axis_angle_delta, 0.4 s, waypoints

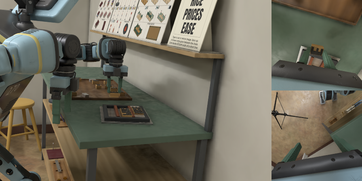R 380 -305 118, 0 0 -100, 0 100 0, 110. L 479 239 81, 0 0 -100, 94 33 0, 41. Base. Camera 625 -1198 410, -3 98 -22, 100 5 8

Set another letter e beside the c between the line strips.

right position: 0.0 0.0 0.0; rotation: 0.99 -0.03 0.10 0.1
left position: 5.4 -8.3 -1.0; rotation: -0.03 0.00 -1.00 6.8; gripper: 3.1
base: 0.0 0.0 0.0
